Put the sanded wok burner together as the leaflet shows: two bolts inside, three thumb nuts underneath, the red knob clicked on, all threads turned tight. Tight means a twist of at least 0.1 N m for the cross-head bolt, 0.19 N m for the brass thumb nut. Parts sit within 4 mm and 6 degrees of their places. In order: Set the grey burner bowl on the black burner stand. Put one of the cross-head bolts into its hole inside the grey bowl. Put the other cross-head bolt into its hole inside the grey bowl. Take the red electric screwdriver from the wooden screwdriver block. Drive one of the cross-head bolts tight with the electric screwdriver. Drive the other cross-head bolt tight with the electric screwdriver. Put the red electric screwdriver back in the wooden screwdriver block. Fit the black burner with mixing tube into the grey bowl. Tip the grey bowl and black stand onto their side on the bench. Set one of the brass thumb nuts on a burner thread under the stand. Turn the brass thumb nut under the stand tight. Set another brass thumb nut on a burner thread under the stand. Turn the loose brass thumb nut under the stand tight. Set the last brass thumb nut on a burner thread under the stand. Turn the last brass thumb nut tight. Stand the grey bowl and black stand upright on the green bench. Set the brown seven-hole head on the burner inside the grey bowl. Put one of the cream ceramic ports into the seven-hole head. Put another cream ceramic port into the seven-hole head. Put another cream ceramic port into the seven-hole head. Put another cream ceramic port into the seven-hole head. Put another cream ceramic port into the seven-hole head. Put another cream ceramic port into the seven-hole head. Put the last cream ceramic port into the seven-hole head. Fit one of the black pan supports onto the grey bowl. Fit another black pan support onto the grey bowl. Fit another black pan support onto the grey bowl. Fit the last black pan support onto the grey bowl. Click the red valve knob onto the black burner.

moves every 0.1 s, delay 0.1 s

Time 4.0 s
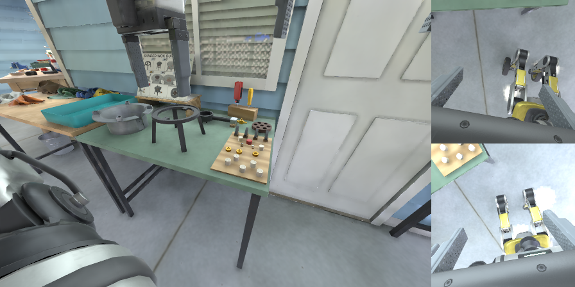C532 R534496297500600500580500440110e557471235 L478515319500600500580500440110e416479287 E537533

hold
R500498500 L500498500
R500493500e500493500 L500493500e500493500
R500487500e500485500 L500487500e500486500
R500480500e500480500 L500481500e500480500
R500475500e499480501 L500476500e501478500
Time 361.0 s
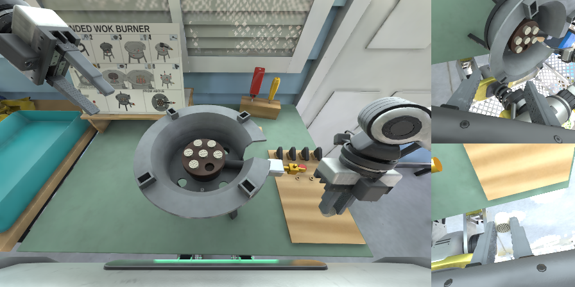C552 R567586272498593463600500496020e630529254 L448543308559574467578437500062e380520266 E500552

R466447513499502500500
R458453515499502500500
R451460517
R446467518e458473552
R442474519e452474548
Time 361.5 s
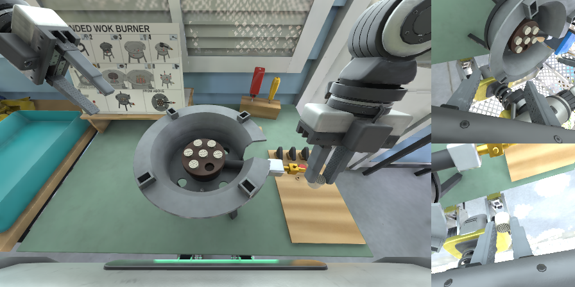C552 R546560279498593462600500493020e619518277 L448543308559574467578437500062e380520266 E500552

R440480519
R438487518
R437493518
R439503517
R444513515e448500520
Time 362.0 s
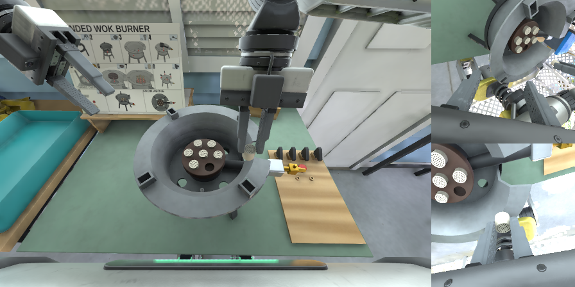C552 R514552289498592462600499493020e590508299 L448543308559574467578437500062e380520266 E500552

R459526511
R474536507
R488537503
R496530501
R500517500
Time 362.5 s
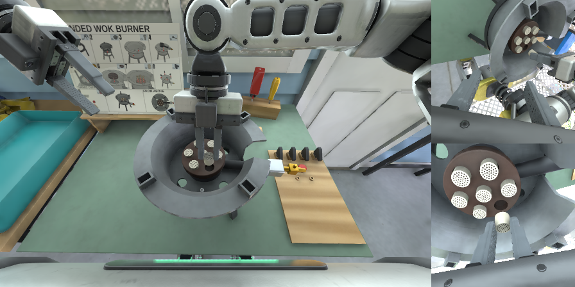C552 R498567292497592462600500493020e572513306 L448543308559574467578437500062e380520266 E500552

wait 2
R500500500
hold
R500502500
R500504500501500500500
R500505500
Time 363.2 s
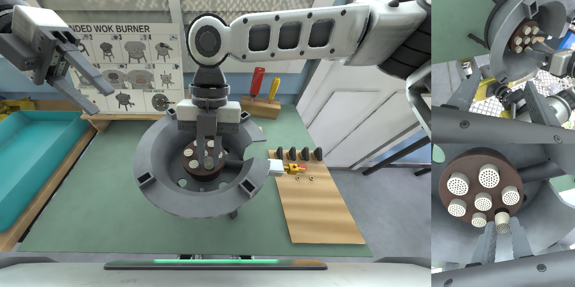C552 R499571293497593462600500493020e572515307 L448543308559574467578437500062e380520266 E500552

R500505500
R500505500
R500505500
R500505500
R500505500
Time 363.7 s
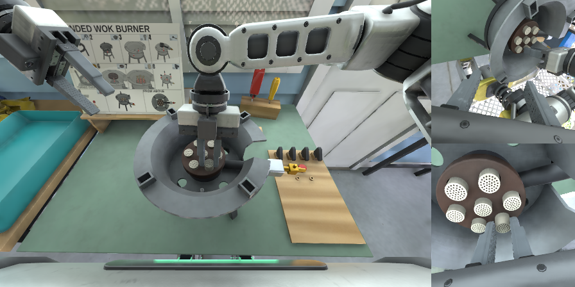C552 R498573293497593463600500493020e572516307 L448543308559574467578437500062e380520266 E500552

R500505500
R500505500
hold
hold
R500500500500500500510
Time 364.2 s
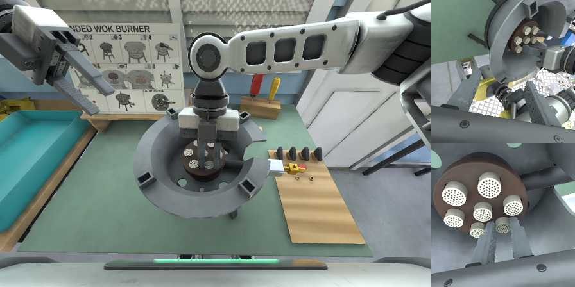C552 R498575293497593463600500493020e572518307 L448543308559574467578437500062e380520266 E500552

R500500500500500500506
hold
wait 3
R500498500
R500488500
R502477500500500500506
